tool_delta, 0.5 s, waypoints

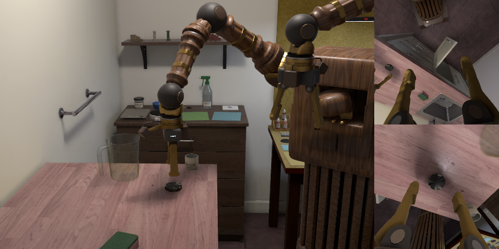R -48 472 1147, 1 100 0, -12 0 99, 76. L 259 286 978, 0 100 0, 78 0 -63, 100. Camera 546, 0 29 96, 100 1 0

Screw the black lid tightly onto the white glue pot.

R500500518500500475500 L500500500
